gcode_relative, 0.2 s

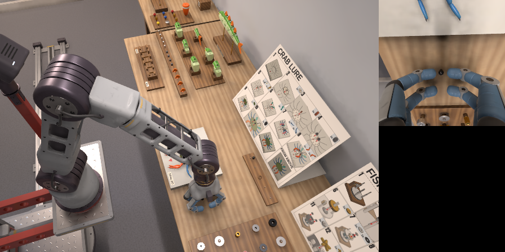R 732 -214 7, 0 -16 -99, 100 0 0, 18, tips 18 -17 131, 18 17 131, -18 17 130, -18 -17 131. Camera 577 -514 929, 18 55 -82, 95 -30 1

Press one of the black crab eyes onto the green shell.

G91 G1 X0.0 Y0.0 Z0.0 A0.0 B0.0 C0.0 S8.6
M100 (thumb) 0.0 4.2 0.0
M100 (index) 0.0 -4.0 0.0
M100 (middle) 0.0 -4.6 -0.2
M100 (ring) 0.0 4.1 0.0
